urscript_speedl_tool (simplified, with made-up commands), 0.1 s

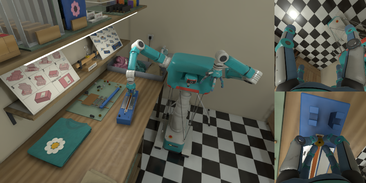R -21 859 1172, 4 99 14, 72 7 -69, 20, tips 0 -17 123, 17 0 123, 0 17 122, -17 0 123. L 558 609 966, 0 100 -1, -95 0 31, 126, tips 0 73 123, 73 0 123, 0 -73 123, -73 0 123. Base. Camera 1773, 2 58 81, 100 -4 0

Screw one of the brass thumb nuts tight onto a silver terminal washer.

right: speedl(in_tool([0.003, 0.002, -0.012, 0.05, 0.01, -2.08]), a=5)
right: rq_move(191)
right: set_thumb([0.000, -0.029, 0.001])
right: set_index([0.017, 0.000, -0.001])
right: set_middle([0.000, 0.019, 0.004])
right: set_ring([-0.026, 0.000, 0.004])
left: speedl(in_tool([0.000, 0.000, 0.000, 0.00, 0.00, 0.00]), a=5)
left: rq_move(0)
left: set_thumb([0.000, 0.000, 0.000])
left: set_index([0.000, 0.000, 0.000])
left: set_middle([0.000, 0.000, 0.000])
left: set_ring([0.000, 0.000, 0.000])
set_base([0.000, 0.000, 0.00])
